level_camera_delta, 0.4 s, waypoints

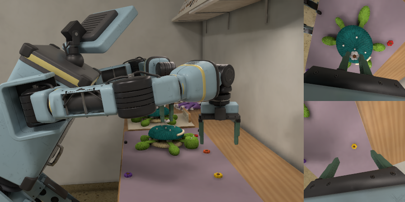R 205 303 853, 1 100 -1, 99 -1 -14, 96. L 54 310 1163, 0 100 0, 94 0 34, 28. Base. Camera 440, -1 19 98, 100 3 0

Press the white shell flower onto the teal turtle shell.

R500500500 L497524508500500500472
